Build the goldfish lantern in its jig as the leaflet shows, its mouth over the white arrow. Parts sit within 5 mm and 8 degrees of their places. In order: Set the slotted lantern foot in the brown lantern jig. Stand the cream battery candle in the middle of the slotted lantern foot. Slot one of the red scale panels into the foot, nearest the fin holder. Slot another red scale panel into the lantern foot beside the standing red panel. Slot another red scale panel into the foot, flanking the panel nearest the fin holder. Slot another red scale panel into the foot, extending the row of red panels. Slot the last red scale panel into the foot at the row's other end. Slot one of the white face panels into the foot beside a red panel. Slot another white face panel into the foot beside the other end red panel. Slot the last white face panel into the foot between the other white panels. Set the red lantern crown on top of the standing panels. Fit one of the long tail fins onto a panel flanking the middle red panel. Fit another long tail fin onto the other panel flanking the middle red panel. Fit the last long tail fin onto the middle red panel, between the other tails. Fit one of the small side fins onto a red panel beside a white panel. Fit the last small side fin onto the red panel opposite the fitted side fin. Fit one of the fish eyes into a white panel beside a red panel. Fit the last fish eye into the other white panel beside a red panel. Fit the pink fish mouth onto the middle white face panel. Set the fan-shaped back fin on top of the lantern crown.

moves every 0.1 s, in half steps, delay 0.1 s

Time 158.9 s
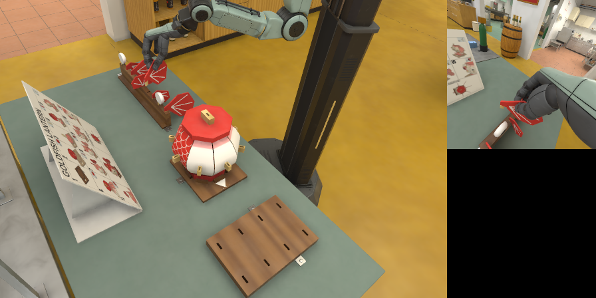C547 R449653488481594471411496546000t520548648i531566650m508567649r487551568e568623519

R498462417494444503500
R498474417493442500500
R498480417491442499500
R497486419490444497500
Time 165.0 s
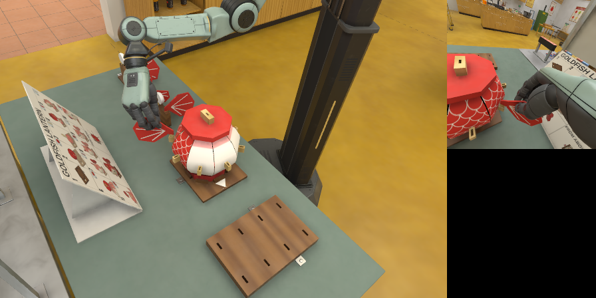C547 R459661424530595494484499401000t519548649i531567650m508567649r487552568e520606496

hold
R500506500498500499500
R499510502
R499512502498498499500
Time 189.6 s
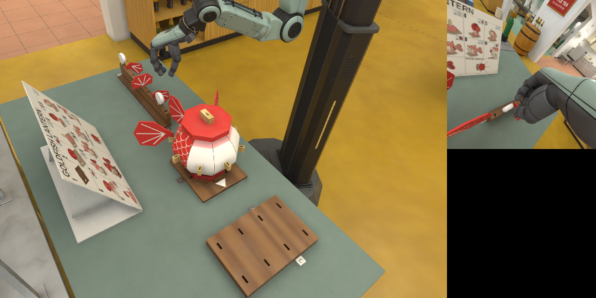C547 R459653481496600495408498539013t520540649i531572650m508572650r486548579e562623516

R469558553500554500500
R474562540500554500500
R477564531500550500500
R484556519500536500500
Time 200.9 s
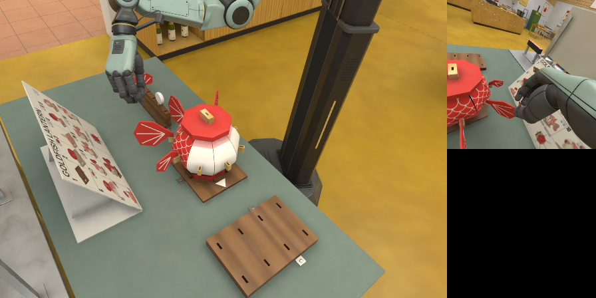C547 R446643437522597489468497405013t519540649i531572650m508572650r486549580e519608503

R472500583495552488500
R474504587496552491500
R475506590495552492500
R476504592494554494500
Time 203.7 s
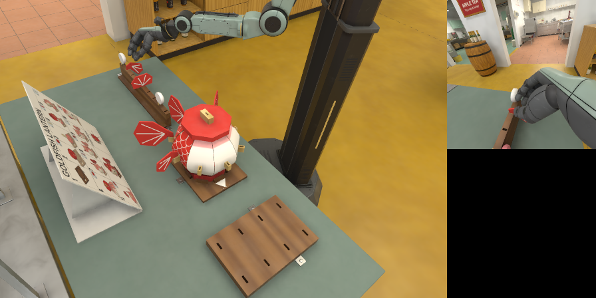C547 R419676541444572459440500580013t519540649i531572650m508572650r486549580e554622524

R498516499
R498530499
R498538499
R498536499t500503500i500499501m500497500
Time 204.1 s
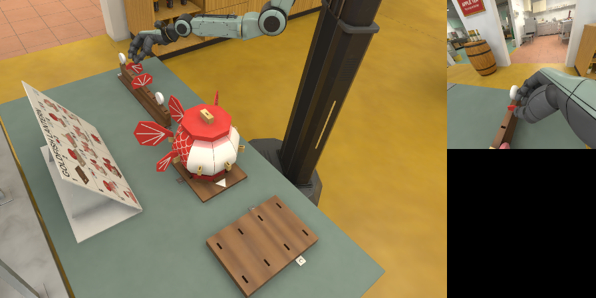C547 R419681541445572459440500580013t519540649i531572650m508572650r486549580e553622524

R499528497t500506500i500496501m500494500
R501516498t500506500i500494500
R500508500t500506499i500492499m500494499
R499504502t500505499i500493499m500495499
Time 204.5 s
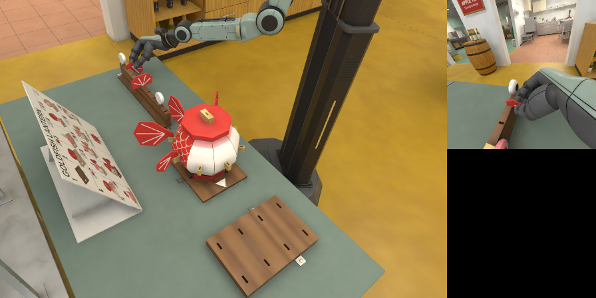C547 R419686540445572459440500580002t519545649i531568650m508567650r486549580e551622525

R500504500i499498499m500497499r500500499
Rt501510497i498497498m499496498r500500496
R501504498500498500500t501514495i498495498m499495497
Ri499495498r500500496
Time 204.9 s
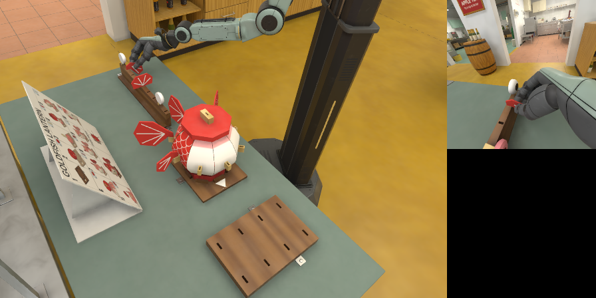C547 R418686541444572459440500580000t520547649i531566650m508565650r486549577e551621525

Ri499493498m499493497r500500497
Rr500500497
R500500500r500501497
R500488500
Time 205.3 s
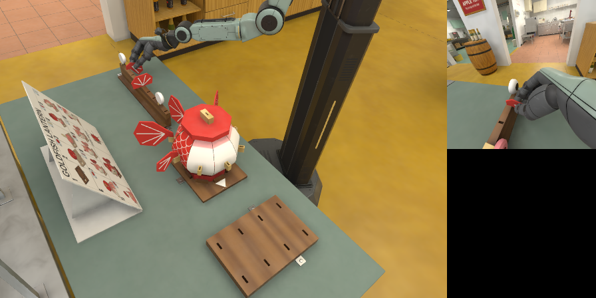C547 R418686541444572458439499580000t520547649i531565650m508565650r486549573e551621525

R500474500t501513496r500501497
R503466495
R508464486i499494498m500494497r500501497
R518458462498502499500
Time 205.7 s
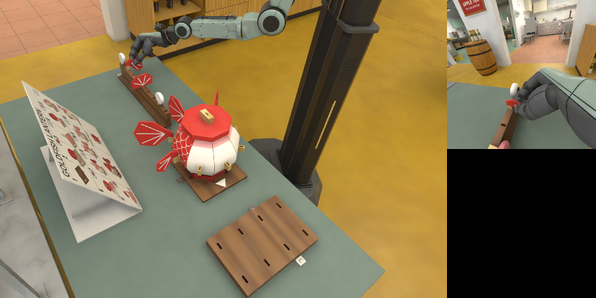C547 R419681540445572458439500580000t519547649i531565650m508565650r486550570e553622524

R528452437
R538450420498500499500
R542448413497500498500
R545450413
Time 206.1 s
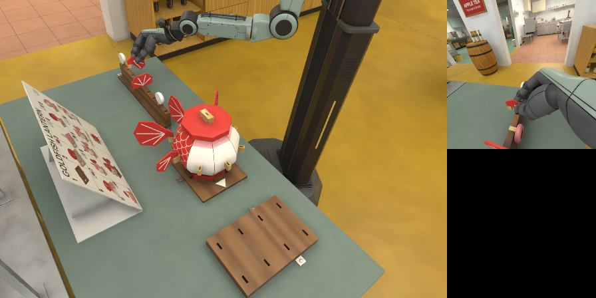C547 R427669523445572458441501581000t519547649i531565650m508565650r486551568e565623521

R546452414
R548454415498500499500
R549456413
R552458415
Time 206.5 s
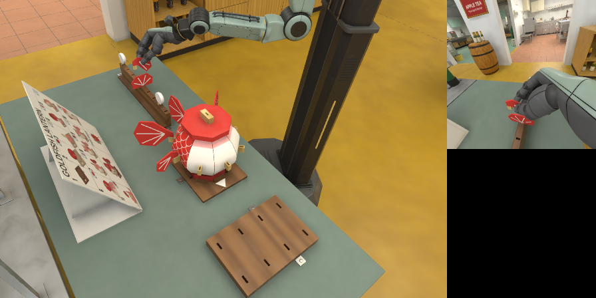C547 R436660507445573459442502581000t519547649i531565650m508565650r486551568e572623521

R557460415499498497500
R559460416
R562464418501498498500
R568468420503498499500
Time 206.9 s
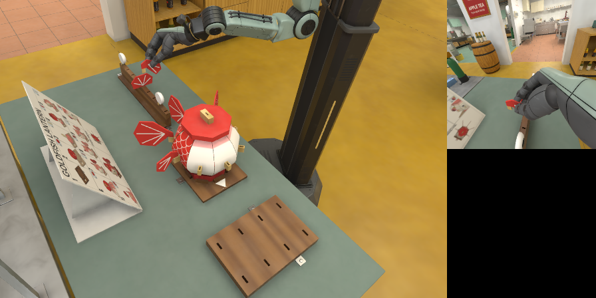C547 R451649487445573460442501582000t519547649i531565650m508565650r486551568e579623525

R573472423504496498500
R577476429504496498500
R578480435504496498500
R582486439505494499500
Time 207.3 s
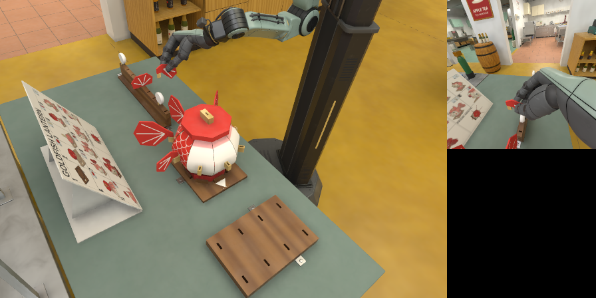C547 R468643472445575462442499581000t519547649i531565650m508565650r486551568e580623529

R584490445505494499500
R585496450504492498500
R587502454504490498500
R589508459501488498500
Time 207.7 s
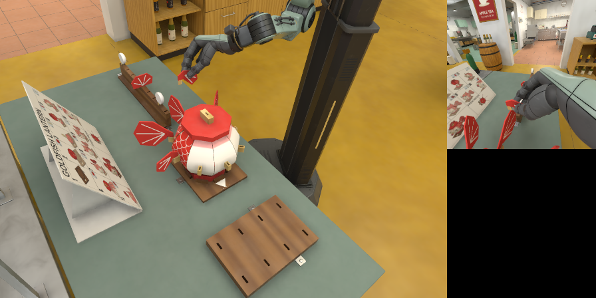C547 R485642462446576463439496579000t519547649i531565650m508565650r486551568e578622533

R593514464499486497500
R595520468495486497500
R595530472493486496500
R592540470493490496500
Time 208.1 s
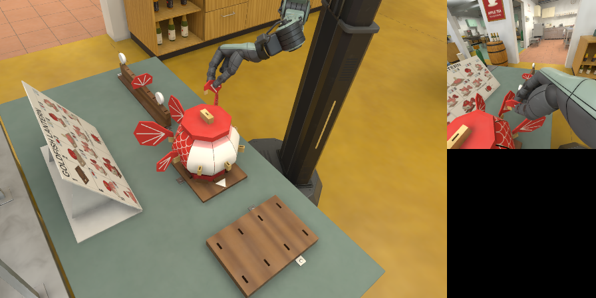C547 R505645455450575457433497574000t519547649i531565650m508565650r486551568e575621540

R586548465497498498500
R578554458499508497500
R569560450503518495500
R554558451506522497500
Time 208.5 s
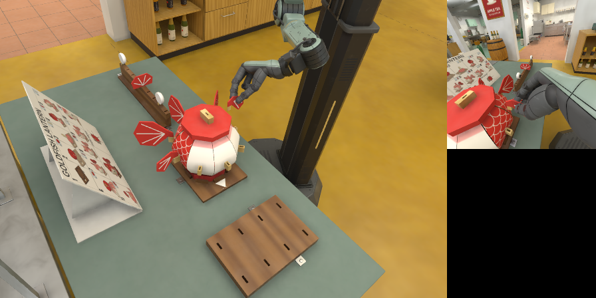C547 R523655447448574457435499576000t519547649i531565650m508565650r486551568e569622538

R530548464506514497500
R510534483503506495500
R500518496
R498508499
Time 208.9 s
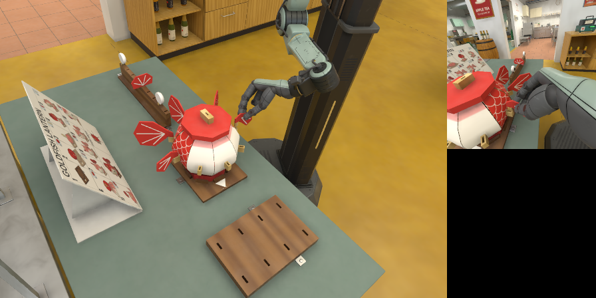C547 R529664441445576464443497582000t519547649i531565650m508565650r486551568e570623523

hold
hold
hold
hold
